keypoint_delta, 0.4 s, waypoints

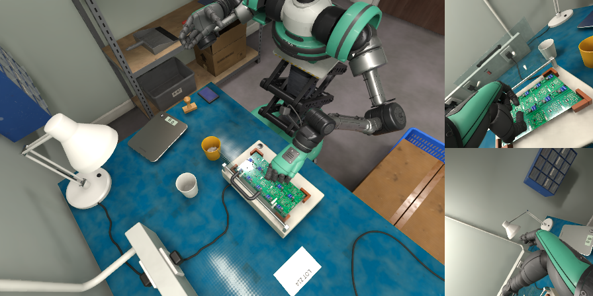R -95 404 641, 6 -9 -99, -97 21 -8, 96, tips 15 -12 123, 21 106 124, 4 106 125, -13 107 122, -28 104 102. L 113 713 326, -7 100 -6, 76 9 64, 5, tips 17 -33 106, 18 -61 108, 7 -44 69, -10 -41 61, -22 -39 55. Camera 831, -7 85 52, 100 9 0

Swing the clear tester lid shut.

R500500500 L500496501505501503498500497t500501500i500500500m500501505r500501504l500500504
